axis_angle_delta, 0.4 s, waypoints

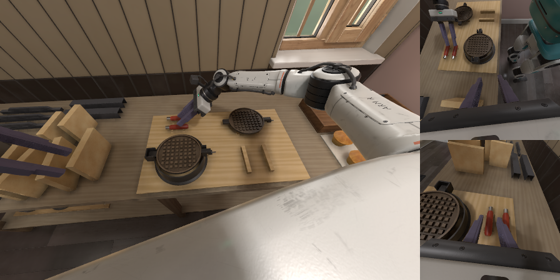R 608 -43 74, 17 69 -71, 97 -25 0, 40. L 395 257 242, -2 -50 -86, -100 4 0, 45. Base. Head -19 54. Camera 139 -24 534, 56 -19 -81, -32 -95 0

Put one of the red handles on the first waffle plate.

right position: 0.6 2.0 -4.5
left position: 0.0 0.0 0.0
base: 0.0 0.0 0.0
